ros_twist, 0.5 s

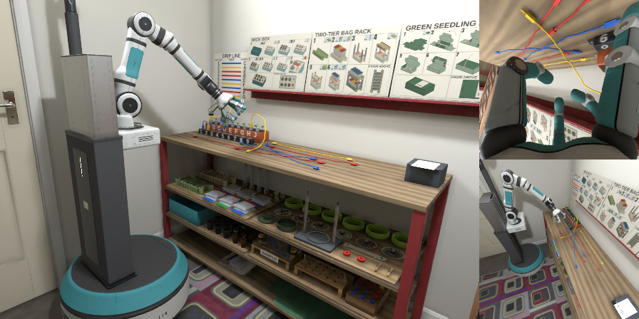R 592 -204 958, 46 -56 -69, 87 12 48, 40, tips 0 -28 133, 111 -36 131, 17 23 133, -16 22 133, -113 -36 129. Base. Camera -622 -1312 1173, 71 65 -27, 68 -74 2

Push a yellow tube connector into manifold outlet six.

twist: {linear: {x: -0.026, y: -0.044, z: -0.016}, angular: {x: 0.46, y: -0.38, z: -0.84}}
gripper: {position: 0.040}
thumb: {thumb_x: 0.000, thumb_y: 0.000, thumb_z: 0.000}
index: {index_x: 0.000, index_y: 0.000, index_z: 0.000}
middle: {middle_x: 0.000, middle_y: 0.000, middle_z: 0.000}
ring: {ring_x: 0.000, ring_y: 0.000, ring_z: 0.000}
little: {little_x: 0.000, little_y: 0.000, little_z: 0.000}
cmd_vel: {linear: {x: 0.000, y: 0.000}, angular: {z: 0.000}}
